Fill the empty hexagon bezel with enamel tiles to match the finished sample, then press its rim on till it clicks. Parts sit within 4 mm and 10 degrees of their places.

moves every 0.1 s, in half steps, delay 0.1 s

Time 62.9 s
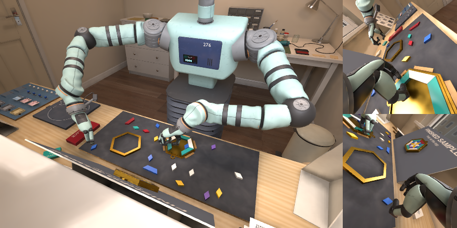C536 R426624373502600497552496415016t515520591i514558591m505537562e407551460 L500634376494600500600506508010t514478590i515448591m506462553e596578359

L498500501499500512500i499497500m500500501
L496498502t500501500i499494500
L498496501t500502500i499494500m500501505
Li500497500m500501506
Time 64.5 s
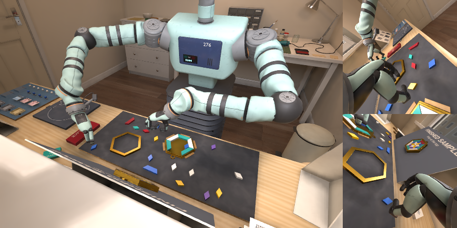C536 R426624373502600497553496415016t515520591i514558591m505537562e407551460 L482622391493600501598508483015t514480590i514441591m506463562e575569357

L411494581499540498500
R501496502 L413500580499538498500
L421504574499534498500
L433506561497530499500
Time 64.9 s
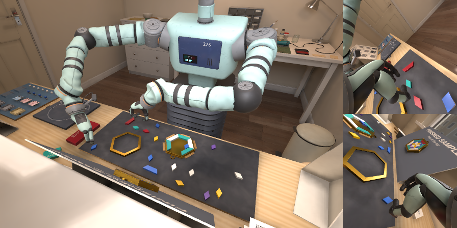C536 R425624373502600497553497416016t515520591i514558591m505537562e407551460 L463622408496600502590504456015t514480590i514441591m506463562e550567365

L449506546498524501500
R503496501500498500500 L467502532500516500500
L483500520500508500500
L494500510
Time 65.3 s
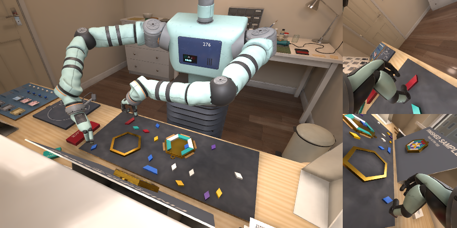C536 R425624373502600497554497416016t515520591i514558591m505537562e407551459 L454624415498600502583503444015t514480590i514441591m506463562e540568373

L497498504501502502500
hold
R503496501
hold
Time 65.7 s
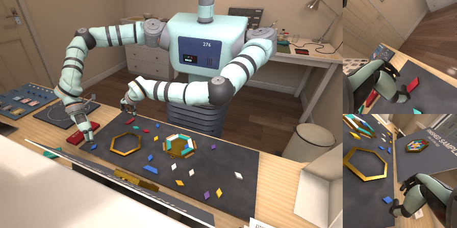C536 R425624373502600497554497416016t515520591i514558591m505537562e407551459 L453624416497600502582504443015t514480590i514441591m506463562e540569374

hold
L504514503498498501500
L502532504
L501538502
L501536502
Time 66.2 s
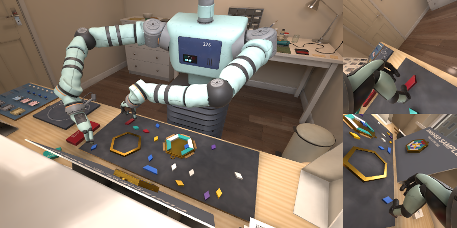C536 R425624373502600497554497416016t515520591i514558591m505537562e407551459 L453630416497600502583503444015t514480590i514441591m506463562e540573375

L501528502
L503518501t500497500i500502500
L504510500t500495500i500505500
L503504501
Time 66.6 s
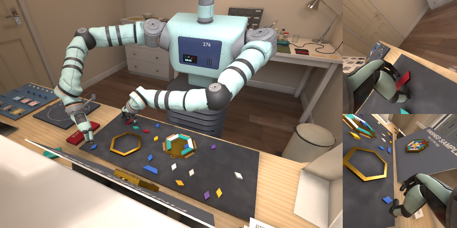C536 R425624373502600497554497416016t515520591i514558591m505537562e407551459 L453635416497600502583503444012t514478591i514443591m506463562e540576377

L503500501i500505500
Lt500498500i500505500
hold
Lt500501500i500501500
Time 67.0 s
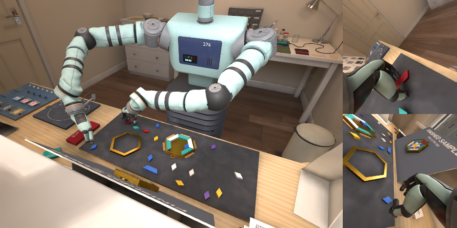C536 R425624373502600497554497416016t515520591i514558591m505537562e407551459 L453636416497600502583503444007t514475591i515448592m506463562e540576377

Lt500500499i500502499
Lt501497498i501504498m500500498
Lt501495498i501505497m500500497
hold
L504494503t500494498i501506498m500500497
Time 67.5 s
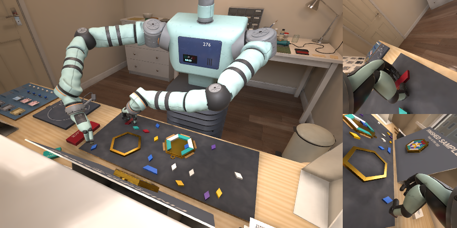C536 R425624373502600497554497416016t515520591i514558591m505537562e407551459 L453636416497600502583503444006t515475590i515449591m506463560e540576377

L504484503
L504472500500498500500m500500497
L514466488500488500500
L528464477500474500500
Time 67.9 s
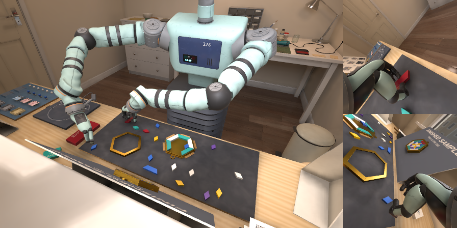C536 R425624373502600497554497416016t515520591i514558591m505537562e407551459 L453632415497600502584503446006t515475590i515450592m506463557e541573374

L547472460500460500500m500500498
L560480447500448500500
L570484440502438499500
L576488437502432499500m500499498
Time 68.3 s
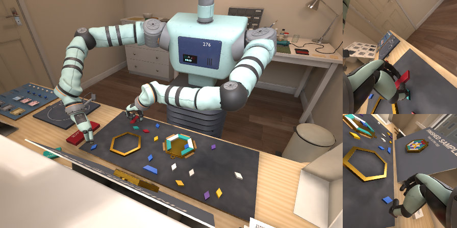C536 R425624373502600497554497416016t515520591i514558591m505537562e407551459 L464627405496600500597504477005t515475590i515450592m506463555e555570364

L576492434500430500500
L576494434499430498500
L575494435499430498500
L575494432499430498500
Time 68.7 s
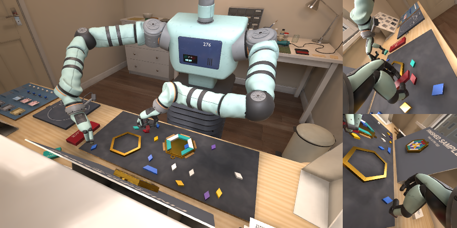C536 R425624373502600497554497416016t515520591i514558591m505537562e407552459 L481625390496600499595504530006t514475590i515450592m506462553e571575359

L578494433499430498500
L577494436499432498500
L569494442498438496500
L558496450498446496500
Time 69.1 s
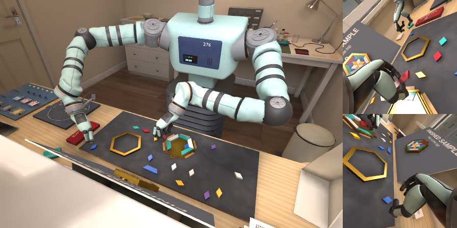C536 R425624373502600497554497416016t515520591i514558591m505537562e407552459 L497624376497600498568504574006t514474590i515450592m506462553e582577358

L544496462499460498500e517498498
L532498475499472498500
L520498486499484498500
L511498495499492498500
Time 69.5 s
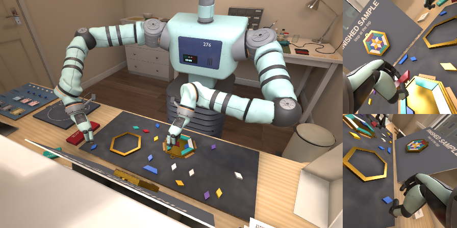C536 R425624373502600497554497416016t515520591i514558591m505537562e407552459 L506624368498600497545504589006t514474590i515450592m506462553e585577358

L506498499
L504498500499498498500
hold
hold
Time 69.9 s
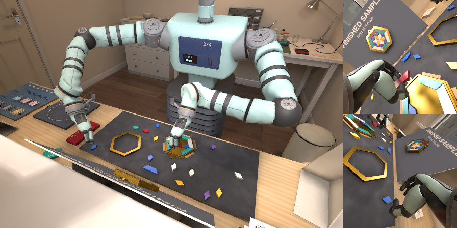C536 R425624373502600497554497416016t515520591i514558591m505537562e407552459 L507624367499600496542504591006t514474590i515450592m506462553e585577358

R503514501 L501514502500498500500
R503530501 L501532502501496502500
R503536501 L501536502
R503536501 L501530502
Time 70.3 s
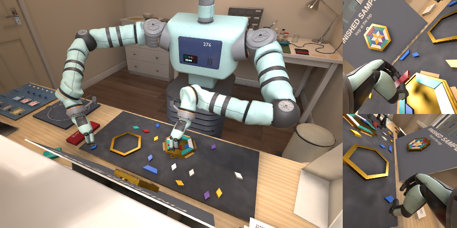C536 R425629373502600497554497416016t515520591i514558591m505537562e407555458 L507629367499600497541503591006t514474590i515450592m506462553e585581360

R503528501 L503520501
R503518501t500503500i500497500 L504510503
R503508501t500505500i501495500 L504504503
R503504501 L504500503t501496499i501505498
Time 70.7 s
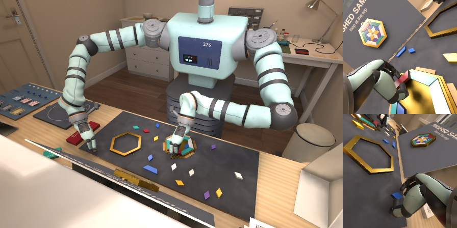C536 R425635373502600497554497416014t515521591i514557591m505537562e408559457 L507633368499600497541503591006t514474590i515450592m506462553e586583361

Ri501495500 Lt500499499i500502499
Rt500502500i500495500 L501498502t500501500i500499500
Rt500502500
Rt500498500i500499500 L503498501t500502500i500498500
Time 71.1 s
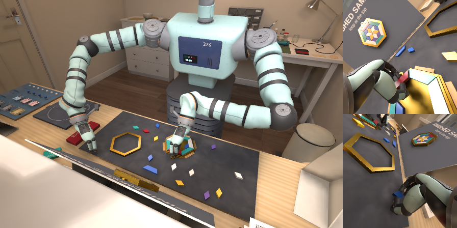C536 R425636373502600497554497416007t515524591i515552592m505537562e408559457 L507634368498600497541504591007t515475590i515449592m506462553e586583361

Rt500501498i501498498 L503500501493500504500t500503500i500497500
Rt500504497i501496497m500500497 L502500499488500506500t499503500
Rt501506497i501495497 L499500498491500505500
L498498496i499495500e495496498
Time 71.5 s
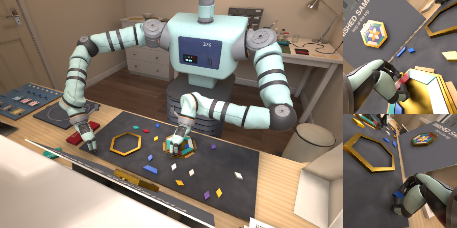C536 R425636373502600497554497416006t515525590i515551591m505537560e408559457 L507634367496600491541510591011t514478590i515446592m506462553e586584362

Ri501494499m500500497 L501496497t500501500i499495500m500501504e495492496
Ri501494498 Lm500500505
Rm500500497 Lm500500505
Lm499500505
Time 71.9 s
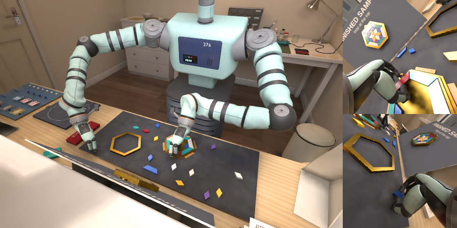C536 R425636373502600497554497416006t515525590i516550592m505537557e408559457 L506634367496599491541510591015t514479590i514441592m506463557e586584361

Rt500505498m500500498 Lm499501504
L503496501m500501503
R501494502m500500498 L503494501m500500502
R503484501 L501484502
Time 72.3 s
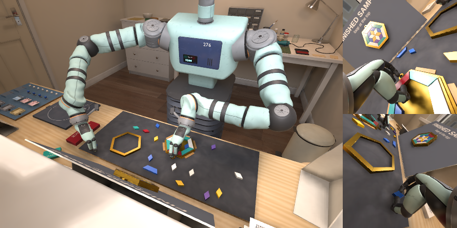C536 R425636373502600497554497416006t515525590i516550591m505537555e408559457 L506634367496599491541510591015t514480590i514441592m505464561e586583361

R505472502 L504472503
R522464504m500501499 L513462503500508500500
R543464505e498468496 L521458505500518500500
R566472507e501466488 L533460508502528499500
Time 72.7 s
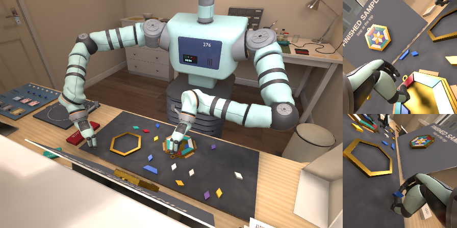C536 R428630373502600497554497416006t515525590i516550591m505537553e407554458 L508628367495599491545510589015t514480590i514441592m505463562e589579359

R587478507e503470480 L545466509502538499500
R602484511499498498500e508474471 L552476509502544499500
R611488511e510480463 L555484510503548496500
R612490513500498500500e513496460 L554488513503550496500
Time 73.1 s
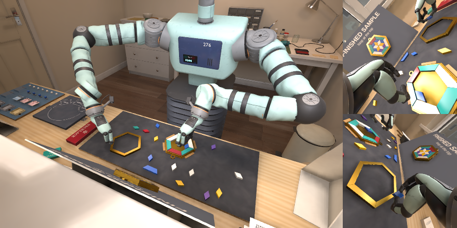C536 R448626375502600497555496416006t515525590i516550591m505538553e409547453 L517622369494600493569509572015t514480590i514441592m505463562e606568357

R612492513e514518461 L554494513504550498500
R611490511500498500500e515532463 L555498510503550496500
R609492512 L556502512503550496500
R609492512501498497500 L554504513503550496500
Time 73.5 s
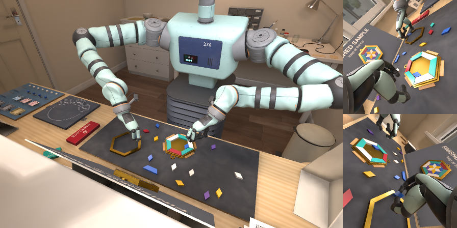C536 R472625377501600497556497417006t515526590i516550591m505538553e412553444 L529621372495600497591506540015t514480590i514441592m505463562e623557361

R607492513 L553506511503550496500
R598494511499498498500 L548506511502544499500
R583494509 L541506510502538499500
R563494508 L530506507501528497500
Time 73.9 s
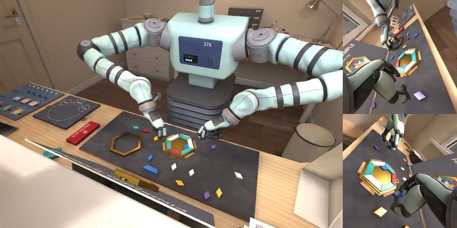C536 R495624379502600497557496418006t515526590i516550591m505538553e419561433 L540623374495600499600505506015t514480590i514441592m505463562e631546366

R541496506 L521504505501518497500
R524496503 L512500505502512499500
R513496503 L504498503
L502500504499502498500
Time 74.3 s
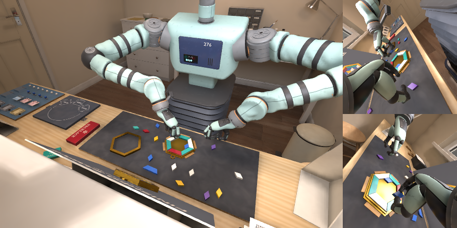C536 R504624380503600497557496418006t515526590i516550591m505538553e423564430 L544624375496600500600504493015t514480590i514441592m505463562e631543366

L502498504499502498500
R499498503
hold
L499498503
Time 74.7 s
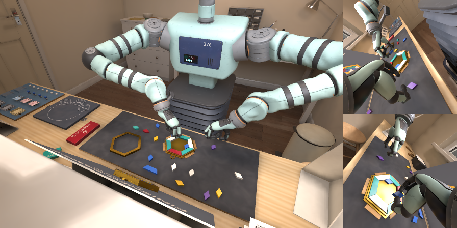C536 R504624380503600497557496418006t515526590i516550591m505538553e423564430 L545624375497600500600503492015t514480590i514441592m505463562e631542366

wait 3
L497498504
R497498504
hold
hold
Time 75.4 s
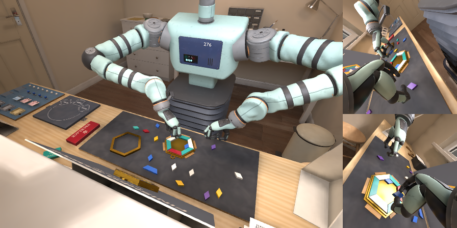C536 R504624380503600497557496418006t515526590i516550591m505538553e423564430 L544624375497600500600503492015t514480590i514441592m505463562e631543366

hold
R501512502501502502500 L499514503
R499528503 L499532503
R499532503 L499538503
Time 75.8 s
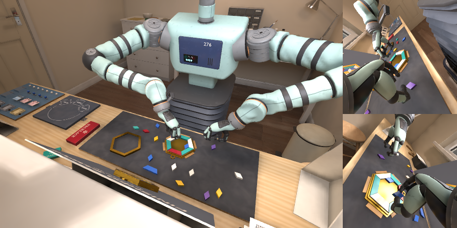C536 R503627380502600497556497418006t515526590i516550591m505538553e423566430 L544628375497600500600503492015t514480590i514441592m505463562e630546365

R501528502 L499536503
R499520503498502501500t500504499i501494496 L499528503
R499510503t500503499i500495497 L499518503t500497500i500503500
R499504503500500500500t500501499i500498499 L499510503t501495500i501505500
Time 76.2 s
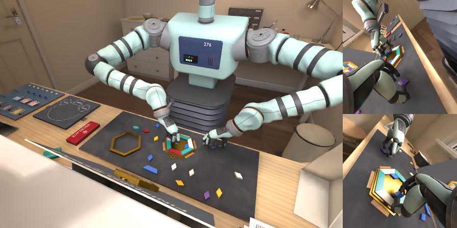C536 R503633380502600497556497417006t515525590i515550591m505538553e424571431 L544635375497600500600503492014t514479590i514442592m505463562e629551365

R499502503t500499500i500501501 L501506502i501505500
Ri500501500 Li500505500
R501498502501500502500t500498500i500502500 Li500505500
R499500503511500508500t500497500i500502499e511476474 Lt500499500
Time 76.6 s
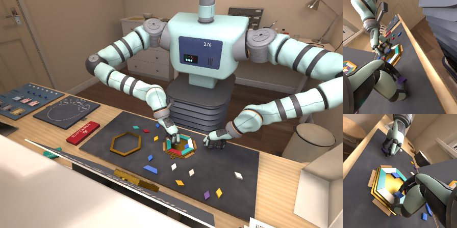C536 R503633380501600497556497417008t515524590i515552592m505538553e424571431 L544636375497600500600503492007t515475590i515447592m505463562e629552365

R497500504520500512500i500502500 Lt499502500i500501499
R498500505513500509500 Lt500499499i501502498m500500499
R497498508t499496500i500503500 Lt500496498i501504497m500500497
R497496508t499496501i499505500m500499504 Lt501495498i501505498
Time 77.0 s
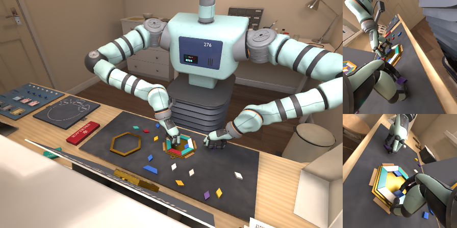C536 R503634381495600507556508418012t515522590i515555592m505538553e426566426 L544636375497600500600503492006t514475590i515449591m505463561e629552365

R497494504t499496501m500500505 Lt501495498i501506498m500500497
Rt500500501m500500505 Lt501495498m500500497
Rt500501500m500500505
Rm500499504 Lt500494498m500500497
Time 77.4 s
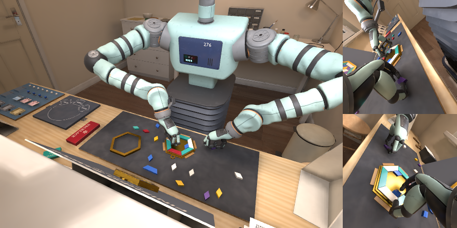C536 R502633382495600507556508418016t514519591i514559592m505537559e426566426 L544636375497600500600503492006t515475590i516449591m505463557e629552365

R499498503
R501498502m500500502
R509498500 Lm500500498
R514496497
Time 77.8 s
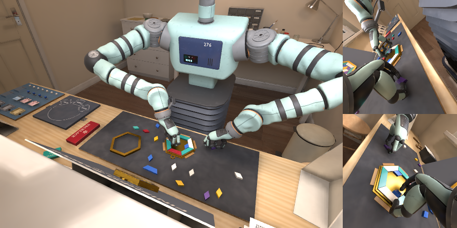C536 R503633381495600507556508418016t514520590i514559592m505537562e427566426 L544636375497600500600503492005t515474590i516449591m505463555e629552365

R512496494
R509498491 Lm500499499
R505498493
R503498496500500500500
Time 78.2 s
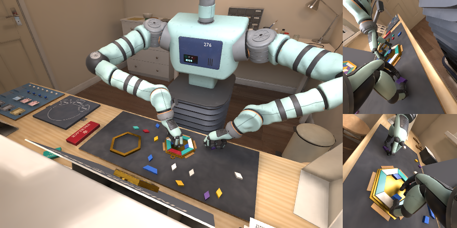C536 R505633379495600507556508418016t514520590i514559592m505537562e429566424 L544636375497600500600503492006t515474590i516449591m505462553e629552365

R502496499
R501496502
R496496509
R490496516
